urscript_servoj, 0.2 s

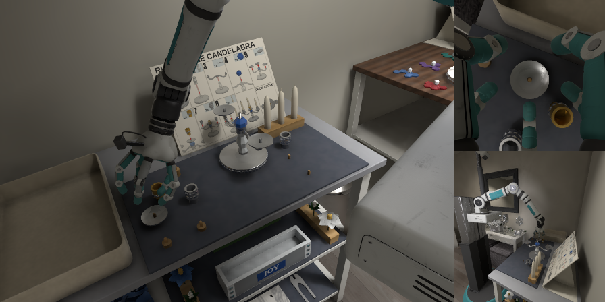R joints -9 61 82 50 48 18, 641 233 951, -6 56 -82, 66 -60 -46, 80, tips 0 -48 146, 46 -15 147, 28 39 147, -28 39 146, -46 -15 147. Torso joints 859. Base. Camera 85 414 1437, 63 -50 -59, -68 -73 -10
servoj([-0.1512, 1.0722, 1.4288, 0.8746, 0.8296, 0.3142])
rq_move(125)
set_thumb([0.000, -0.048, 0.146])
set_index([0.046, -0.015, 0.147])
set_middle([0.028, 0.039, 0.147])
set_ring([-0.028, 0.039, 0.146])
set_little([-0.046, -0.015, 0.147])
set_torso([0.859])
set_base([0.000, 0.000, 0.0000])

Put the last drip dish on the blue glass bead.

servoj([-0.1790, 1.0704, 1.4248, 0.7873, 0.7765, 0.4019])
set_thumb([0.000, -0.049, 0.147])
set_middle([0.028, 0.038, 0.147])
set_ring([-0.028, 0.039, 0.147])
set_base([0.000, 0.000, -0.0001])
